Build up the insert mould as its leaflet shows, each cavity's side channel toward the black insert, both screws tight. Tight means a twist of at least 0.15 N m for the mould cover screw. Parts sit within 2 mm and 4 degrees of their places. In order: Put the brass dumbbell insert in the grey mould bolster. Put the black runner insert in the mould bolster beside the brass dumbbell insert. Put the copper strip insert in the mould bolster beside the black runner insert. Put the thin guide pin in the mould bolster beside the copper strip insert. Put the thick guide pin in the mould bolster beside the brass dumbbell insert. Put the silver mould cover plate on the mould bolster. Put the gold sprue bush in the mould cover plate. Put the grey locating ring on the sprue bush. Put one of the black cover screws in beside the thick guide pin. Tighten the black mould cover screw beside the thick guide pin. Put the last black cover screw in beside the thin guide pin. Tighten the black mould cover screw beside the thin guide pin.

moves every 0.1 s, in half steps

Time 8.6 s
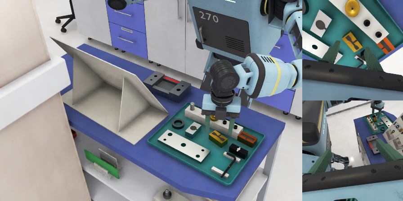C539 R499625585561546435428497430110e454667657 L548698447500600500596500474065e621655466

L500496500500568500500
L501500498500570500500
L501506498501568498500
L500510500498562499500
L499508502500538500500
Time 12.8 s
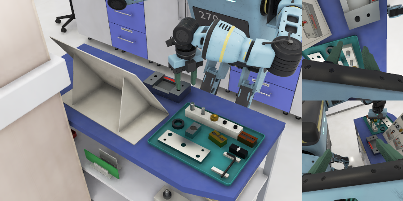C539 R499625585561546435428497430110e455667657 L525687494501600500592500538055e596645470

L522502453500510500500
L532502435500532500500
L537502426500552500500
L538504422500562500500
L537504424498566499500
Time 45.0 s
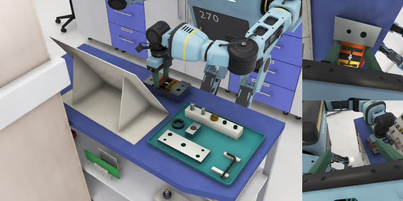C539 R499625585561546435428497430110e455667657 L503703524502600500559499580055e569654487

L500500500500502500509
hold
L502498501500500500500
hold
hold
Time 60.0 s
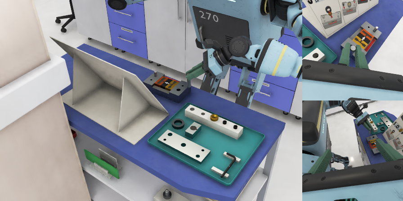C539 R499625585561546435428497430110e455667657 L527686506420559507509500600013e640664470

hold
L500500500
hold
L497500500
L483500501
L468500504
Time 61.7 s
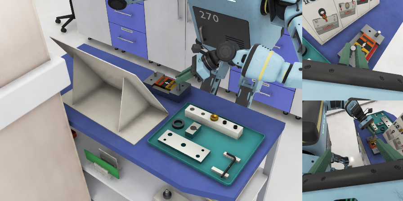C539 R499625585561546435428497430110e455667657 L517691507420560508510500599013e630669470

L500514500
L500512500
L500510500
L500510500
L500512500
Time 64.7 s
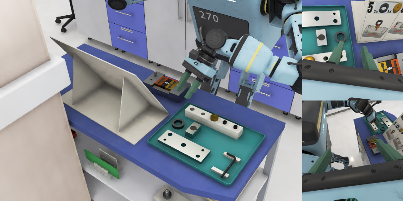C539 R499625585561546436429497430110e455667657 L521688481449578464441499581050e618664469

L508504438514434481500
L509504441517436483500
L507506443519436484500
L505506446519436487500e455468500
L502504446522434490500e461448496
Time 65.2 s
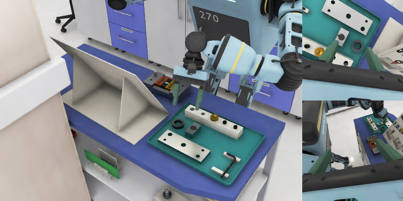C539 R499625585561546435428497430110e455667657 L523689466485590459406500533067e604660470

L502502446522434493500e464448498
L499502449524436497500e469458502
L495504451524436500500e469462505
L492504451521436503500e468474507
L491506452522436506500
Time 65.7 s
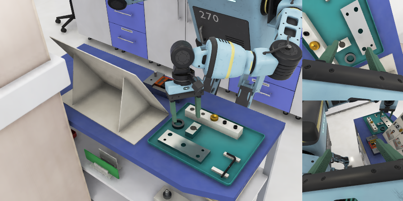C539 R499625585561546436428497430110e455667657 L522690452506597478404500472067e595649470

L491510452522436508500
L490516454519438511500
L489532458518438513500
L489544464517440514500
L493550475511458512500
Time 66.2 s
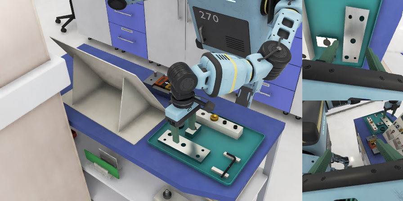C539 R499625585561546435428497430110e455667657 L519697442502600500434501425067e588651474

L495546488505480507500
L498528496500492503500
hold
hold
hold
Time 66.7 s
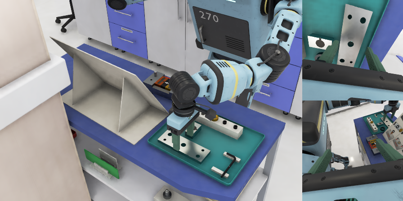C539 R499625585561546435428497430110e455667657 L519702441500600500439500421067e588654474

L500520506501502498500
L501536511
L501538508
L502526501
L502516501
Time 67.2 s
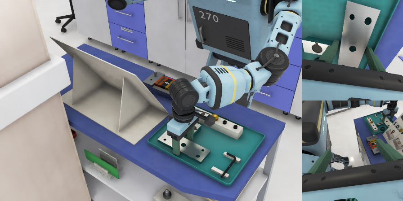C539 R499625585561546435428497430110e455667657 L519710442500600501438501422067e588657475

hold
hold
L500500500502500501478
hold
L500500500
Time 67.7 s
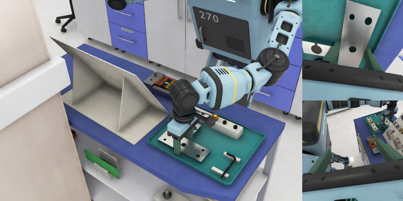C539 R499625585561546435428497430110e455667657 L519710442500600501438501422058e588658475

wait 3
L500474500
L502446501500502500500
L507416517500512500500
L518408534500524500500
L524428542500544500500
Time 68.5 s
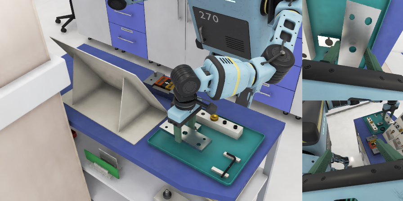C539 R498625585561546435428497430110e455667657 L521696446500600501431501428058e592653472

L526458544500562500500
L527480545501572498500
L526484544500574500500
L527486545500572500500e537486487
L526488546500572500500e536484489
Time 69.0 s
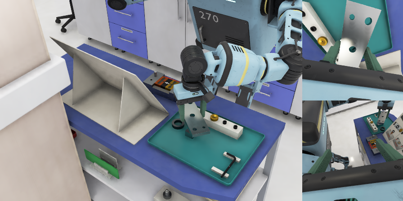C539 R499625585561546435429497430110e455667657 L528690457501600501401501483058e602651468

L527490545500572500500e532490491
L526494546501572498500e529498494
L526494546503572500500e525500495
L523492547502572501500e522500496
L520494547500570500500e517500496
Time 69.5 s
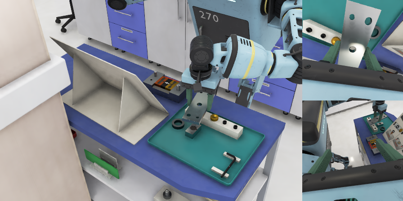C539 R499625585561546435428497430110e455667657 L535689469501600501413500549058e610650467

L518494550500570500500e510500498
L514492551500572500500e507486498
L509492553501572498500e503474497
L505492552501570498500e496480499
L501494551500570500500e489494501
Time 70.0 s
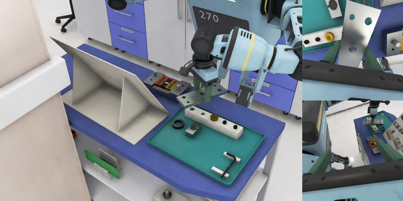C539 R499625585561546436429497430110e455667657 L538689483502600501463500593058e611647466

L495494551502572501500e482498503
L491494553501572498500e475498505
L485490551500570500500e469496505
L481492550500570500500e465496507
L474494554500570500500e455498512
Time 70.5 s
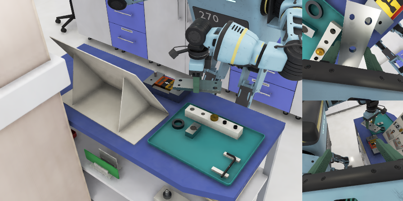C539 R499625585561546436429497430110e455667657 L535689497502600500529499596058e604647467

L463492561502566501500e443496517
L446494578501542498500e421496527
L430496590500516500500e404496541
L424498593e404498549
L434508583e417502550
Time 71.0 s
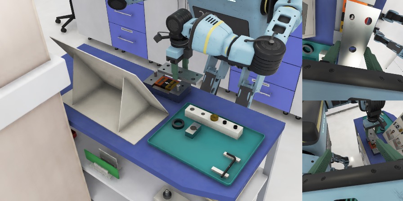C539 R498625585561546435428497430110e455667657 L520688517502600500559499581058e582647476

L455520559e443510538
L474526533e469514523
L490518512e489510509
Le497502503
hold
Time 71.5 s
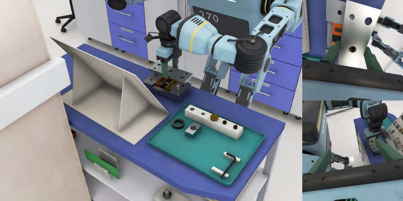C539 R499625585561546435428497430110e455667657 L513694526502600500559499581058e574650482

hold
L489496485
L481496470502502501500
L481498470
L487500478500502503500
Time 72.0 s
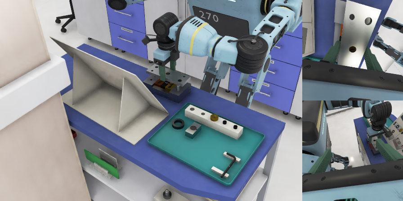C539 R499625585561546435428497430110e455667657 L510694521501600501559499581058e574649482

L492500491
L497496497
L500494500
hold
hold
L502500501
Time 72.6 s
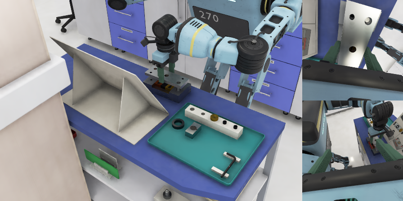C539 R499625585561546435428497430110e455667657 L509695520501600500560499580058e574650482

L502504501
L500508500
L500506500
L500506500
L502506501
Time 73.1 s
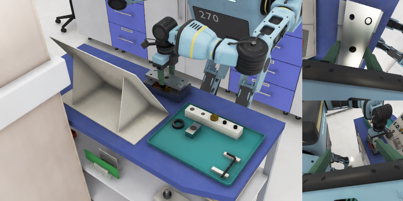C539 R499625585561546435428497430110e455667657 L509698520501600500560499580058e575651482

L502506501
L500506500
L500506500
L500506500
L500506500
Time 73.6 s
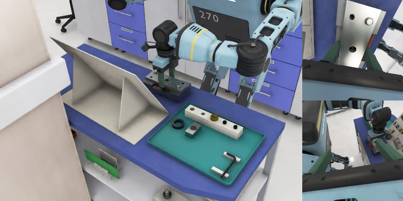C539 R499625585561546435428497430110e455667657 L509701520501600500560499580058e575653482

L500504500
hold
hold
L500504500500500500514
L500502500500500500510
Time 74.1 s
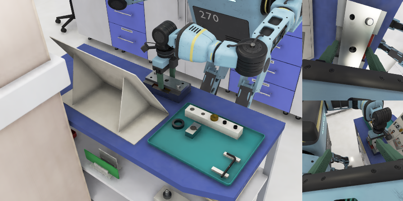C539 R499625585561546435428497430110e455667657 L508701520501600500560499580072e574653482

L502498501
hold
hold
hold
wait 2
L501478498
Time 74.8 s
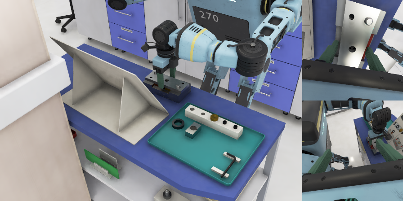C539 R499625585561546435428497430110e455667657 L509701520501600500560499580068e575653482

L505456494502498501500
L525448474505492507500
L549456450511482515500
L563468433517466526500
L569480430520456535500
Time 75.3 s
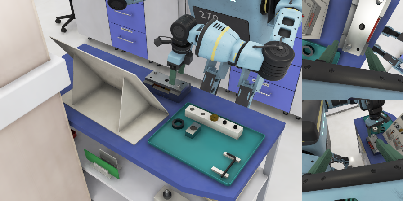C539 R499625585561546435428497430110e455667657 L519689509485599508544499590068e591651473

L569490427517452541500
L568492421514452544470
L568494419512452545500
L568496419506452545500
L571498416502450547500e674496532
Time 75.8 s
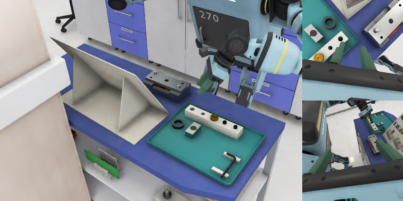C539 R499625585561546435428497430110e455667657 L538688487443583500499500600038e637657468

L571500416498452546500
L568510421495456543500
L562522432493462536500
L542532454494476522500
L522536477496490510500
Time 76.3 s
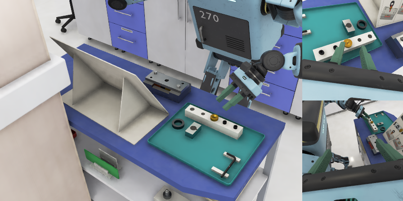C539 R499625585561546435428497430110e455667657 L553693470425561474467500594038e670653480

L508526491
hold
hold
hold
L482502490500504500500
L465506480500508500500
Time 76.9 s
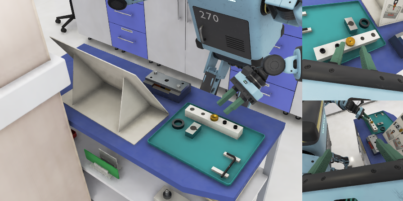C539 R499625585561546435429497430110e455667657 L553695469425561474468500595038e670654480

L460514479500510500500
L468520482500508500500
L482522490499506502500
L494520498
L500514500500500500500
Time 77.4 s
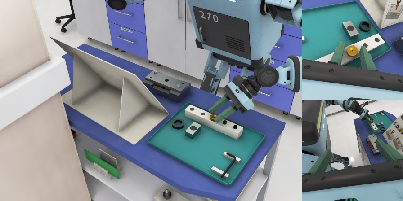C539 R499625585561546435428497430110e455667657 L546700465423560479474500597038e664659478

hold
hold
L500500500500500500478
hold
hold
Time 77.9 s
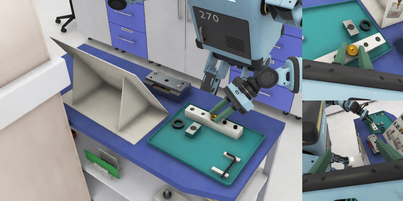C539 R499625585561546435428497430110e455667657 L546701465423560479474500597027e664660478

hold
hold
hold
L500476500e501484496
L496452505e498476493
L479438530500504500500
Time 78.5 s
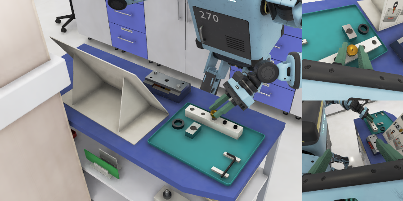C539 R499625585561546435428497430110e455667657 L545694466423560479474500597026e664657477

L460438561500510500500
L445454585500516500500
L437472597500522500500
L435488605500526500500e416532478
L434494607502526501500e408530481
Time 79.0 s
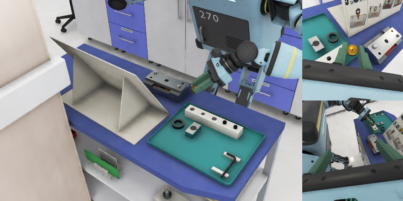C539 R499625585561546436429497430110e455667657 L529686491421561494492500600026e648662472

L434498607502526501500e403534487
L435500605500524500500e399534494
L439508601500522500500e402532503
L445514590500520503500e414530510
L462524565502514501500
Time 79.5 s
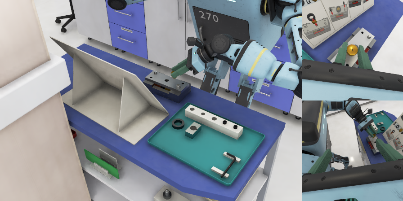C539 R499625585561546436428497430110e455667657 L513688517421560510513500599026e622671471

L479528537500506500500
L491520516
hold
hold
hold
L489502498
